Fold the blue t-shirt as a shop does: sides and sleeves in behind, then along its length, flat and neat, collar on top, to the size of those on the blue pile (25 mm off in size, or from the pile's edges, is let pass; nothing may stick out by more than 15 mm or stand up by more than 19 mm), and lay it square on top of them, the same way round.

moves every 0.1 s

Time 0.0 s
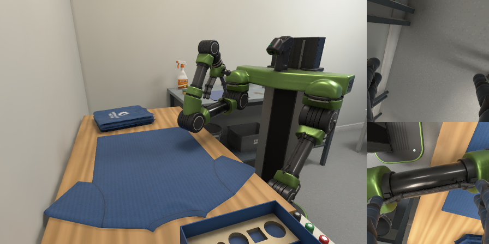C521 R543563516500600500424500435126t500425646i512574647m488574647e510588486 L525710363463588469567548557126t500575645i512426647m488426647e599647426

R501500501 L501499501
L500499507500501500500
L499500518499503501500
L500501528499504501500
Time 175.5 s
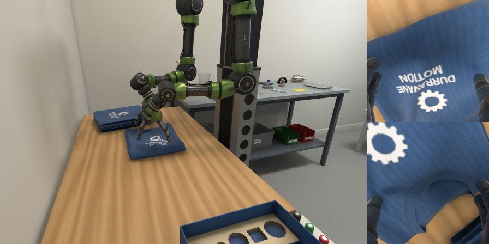C521 R454605519491600497402491520126t500425646i512574646m488574647e505543584 L465606475501600499401501511126t500575646i512426646m488426647e567543490

R502509500501491498500 L501506500
R500514500502493495500 L501513500
R500519500502495492500 L501518500
R499520500503496491500 L501521500
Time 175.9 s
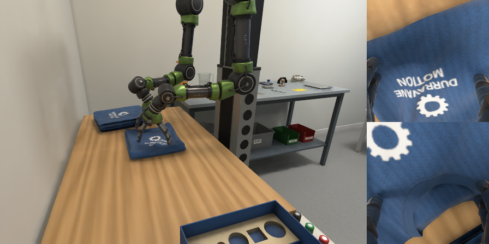C521 R454610519496600499401496512126t500425646i512574646m488574647e502543581 L465609475501600499401501511126t500575646i512426646m488426647e566543490

R500520501502498493500 L500520500
R500517501 L501518501
R501513501 L501513501
R501508500 L501508501
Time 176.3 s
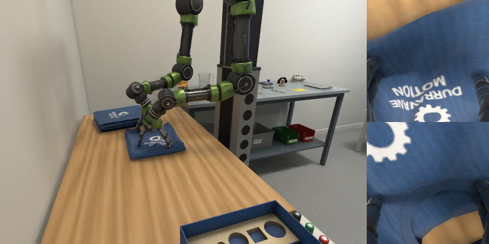C521 R454615519501600500401501511126t500425646i512574646m488574647e499543578 L465615475501600499401501511126t500575646i512426646m488426647e566543490

R501505500 L501505501
hold
L501503500i500501501
R500502500 L501502500
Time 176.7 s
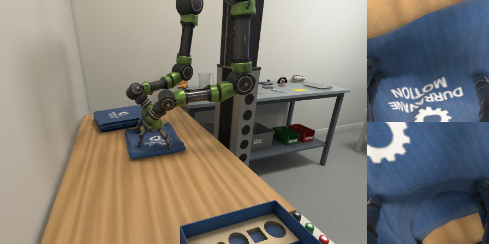C521 R454616519501600500401501511126t500425646i512574646m488574647e499542578 L465616475501600499401501511126t500575645i512424646m488425647e565543489

hold
Li500503501m500501500
hold
Li500504502
hold
R502501501500501500500t500501500 L500501501500501500500i500504502
R503501501500503500500 L498501500500503500500
R505501502500505500500i500499501 L496501500500506500500i500505501
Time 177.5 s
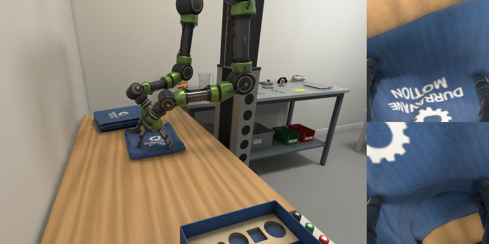C521 R454616519501600500401501511126t500425645i512574646m488574647e499543578 L465616475501600499401501512126t500575645i512425646m488426647e565543489

R507501502500508500500 L494501500500508500500
R508501503500509500500 L492501500500509500500t500499500
R509502503500511499500 L491501500501510501500
R510502503500512499500 L490501500501512500500
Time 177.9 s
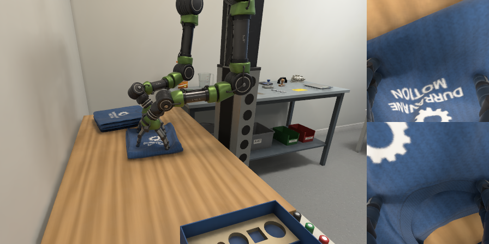C521 R456616520500600500402500518126t500425645i512575647m488575646e501543580 L463616475501600499402501519126t500575645i512426646m488426647e562543489

R510502503500513500500i500498501 L489501500500513500500i500503502
R511501502500514500500t500499500m500498501 L488501500500514500500
R511501502500515500500i500497501 L487501501500515500500
R511502502500516500500 L485500502500516500500m500501500
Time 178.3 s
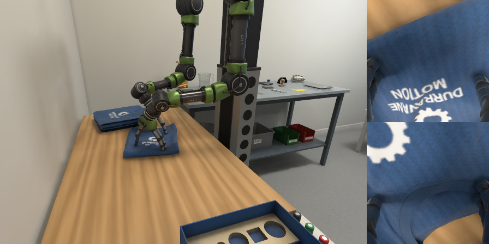C521 R459616520500600500406500533126t500425645i512575647m488575646e504543583 L459616474501600499406501534126t500575645i512426647m488426647e558544488

R511502502500516500500i500497500 L484501503500516500500
R511502502500517500500 L482501504500517500500
R510501501500518500500m500498500 L482501505501517500500i500504501
R509501501499515499500t500501500 L484500505501515500500t500501500
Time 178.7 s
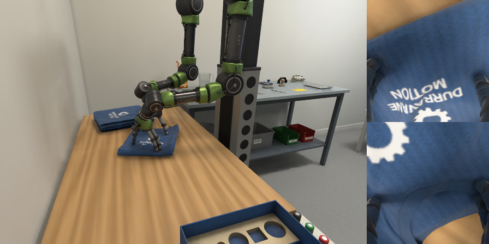C521 R461616520500600500413500549126t500424645i512573646m488574647e508544587 L454616475501600498413502549126t500574645i512426647m488426646e551544487

R506501500499510499500
L495501502
R502502501500503500500
Rm500499501 Lm500499500
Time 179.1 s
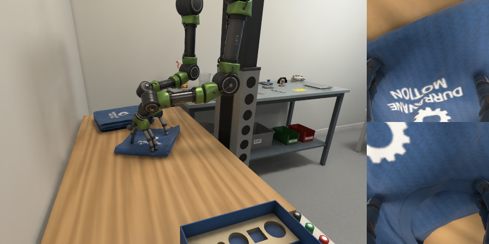C521 R462616520501600499417501556126t500425645i512573646m488573646e509544588 L451616476501600499417501556126t500575645i512427647m488426646e548543486

Ri500499501 L500501500500501500500t500500501
Li500502501
hold
Lt500499500
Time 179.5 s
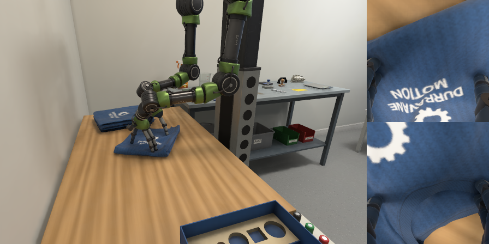C521 R463616520500600500418501557126t500425645i512574647m488574647e510544588 L451616476501600499418501557126t500576646i512426647m488425646e548543486

Lm500501501
R502501500500503500500m500500501 L498501502500502500500
R504501500500508500500m500500501 L492501504500508500500
R506501500500513500500t500501501m500499500 L486501506500513500500m500501500
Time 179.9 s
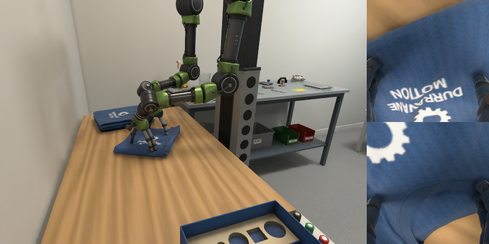C521 R463616520500600500420500560126t500425645i512574647m488575647e510544589 L450616477501600499420501560126t500575646i512426647m488426647e547543486

R507502499500516499500i500499501m500499500 L481501508500517500500t500500499
R507502499500518500500 L479501509500518500500
R506502498500519500500m500499500 L477501511500519500500
R505501498500519500500 L477501512500519500500
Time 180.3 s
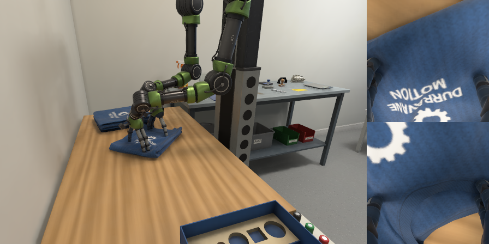C521 R464616520500600500432500573126t500425646i512574647m488574647e513543591 L443616479501600498433502574126t500575645i512426647m488426647e539542484

R504501497499519500500 L478501512500519500500
R504502497499519500500m500499500 L478501513501519500500
R503502496500519500500 L478501514501518500500
R501502496500519500500i500498500 L478501514501518500500m500501500
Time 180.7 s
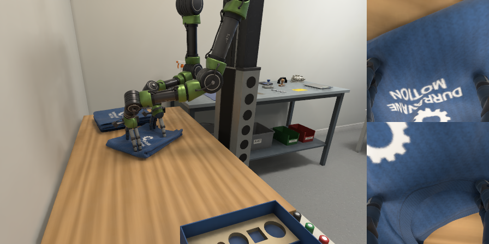C521 R465616518500600500447500585126t500425646i512574647m488574646e515543594 L436616483500600499448501586126t500575645i512426647m488426647e529540483

R500502496500518500500 L478501514500518500500t500500501i500503501
R499502496500518500500 L479501514500518500500
R499501495500517500500 L480501515500517500500
R498501495500516500500 L481501515501516500500
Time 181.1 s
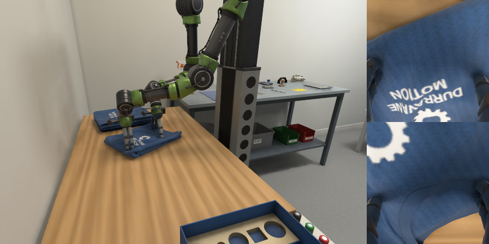C521 R465616517500600500464500593126t500425646i512574646m488574646e516543595 L430616487500600498465502594126t500575646i512426647m488426646e519536483

R498501495500516500500 L482501515501515500500
R497502495499515500500t500500499 L483501514500514500500
R497502495499514500500 L484501514500514500500
R496501496500513500500m500499501 L485501513500513500500
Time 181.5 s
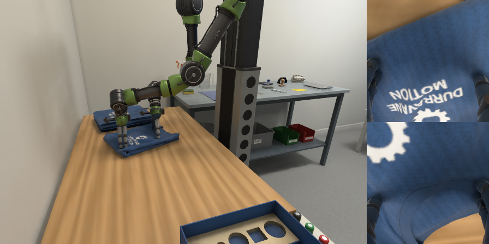C521 R463616515500600499478501598126t500425645i512574646m488574646e516543596 L424616491500600499479501598126t500575646i512426647m488426646e510532483

R497501496500512500500 L486501512500512500500m500501501
R497501496500510500500t500501501 L488501511500510500500
R497501497500509500500 L490501510500509499500t500501499
R498501498500507500500 L493501508500507499500
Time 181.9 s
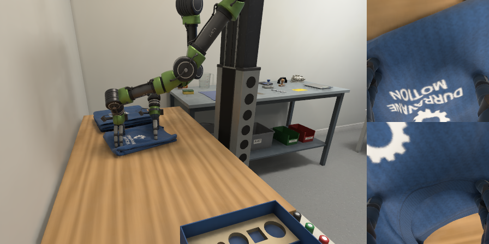C521 R462616514500600499489501599126t500425645i512574646m488574647e516543596 L420616494500600499490501599126t500575645i512426647m488426647e502527483

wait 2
R500501500
Rm500498500 L501501501
Lt500499500
Ri500498501
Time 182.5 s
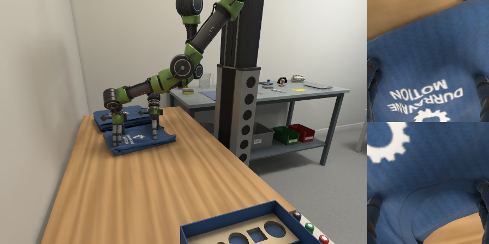C521 R462616514500600499492501600126t500425645i512574646m488573646e516543596 L419616495500600498493502600126t500575645i512426647m488426647e499525484

hold
R501501500 Lt500500501
R501499500m500499501 L501499500
R501497500500501500500 L501496500m500500499
R501495500 L501494500
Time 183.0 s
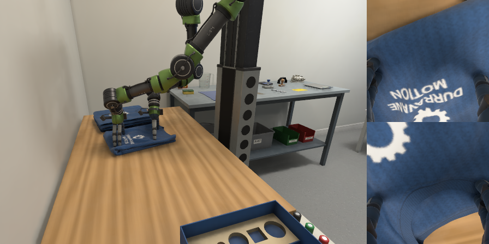C521 R462616514500600499492501600126t500425646i512574647m488573647e516543596 L419615495501600498493502600126t500575646i512427647m488427647e499525484

R501492500i500499501 L501492500
R501488501500499500500t500499500m500500501 L501489501500499501500m500499500
R501485501500497500500m500501500 L501485502500498501500
R501482502500496500500i500501500 L501482502500496502500i500499500
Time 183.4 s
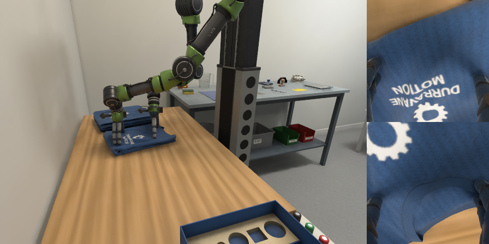C521 R462612514500600499491501600126t500424646i512573647m488574647e516543596 L419612495500600498492502600126t500575646i512428647m488425646e502527484

R501481501500496500500i500501499m500500499 L501480502500496502500i500498499
R500480502500496500500t500501500 L501480502500496501500
R500480501501496500500 L500480502500496501500
R500480502501496500500 L501480502500496501500
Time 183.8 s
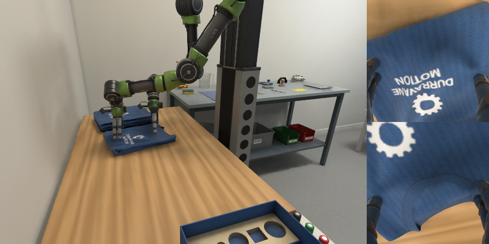C521 R461606514500600500487500599126t500425646i512574647m488573647e517543596 L419606496499600498487501599126t500575646i512426647m488426646e506529485

R500480501501496500500 L501480502500495501500
R501480501500496500500 L501480501500495501500
R501482501500496500500 L502481501500496501500
R501486501 L501486501
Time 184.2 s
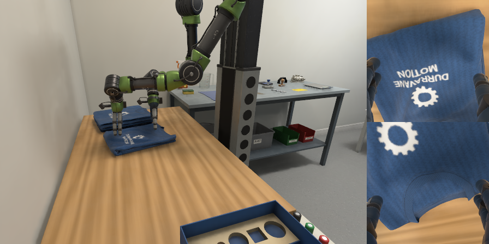C521 R461600515500600500482500598126t500425646i512574646m488574646e517543596 L419600496497600498482501598126t500575646i512426646m488426646e509531485

R501492501501498500500
hold
hold
hold
